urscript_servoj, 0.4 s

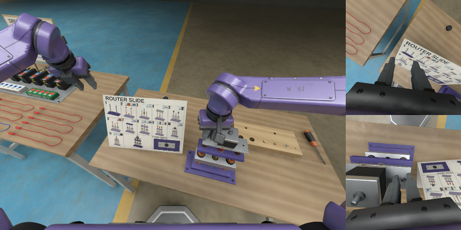R joints 135 44 60 125 91 91 -138, 381 -130 281, 0 0 -100, -1 100 0, 17. L joints 134 62 64 100 65 104 12, 546 332 383, 34 6 -94, 17 -98 0, 38. Torso joints 751. Base. Head 0 50. Camera 127 0 703, 64 0 -77, 0 -100 0
servoj([2.3489, 0.7719, 1.0525, 2.1901, 1.5822, 1.5861, -2.4037]) # right
rq_move(210) # right
servoj([2.3376, 1.0771, 1.1253, 1.7469, 1.1340, 1.8191, 0.2137]) # left
rq_move(151) # left
set_torso([0.751])
set_base([0.000, 0.000, 0.0000])
set_head([-0.0010, 0.8720])

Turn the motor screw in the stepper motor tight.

servoj([2.3631, 0.7640, 1.0385, 2.1887, 1.5929, 1.5788, -2.8905]) # right
rq_move(237) # right
servoj([2.3380, 1.0781, 1.1251, 1.7467, 1.1340, 1.8194, 0.2125]) # left
set_base([0.000, 0.000, 0.0001])
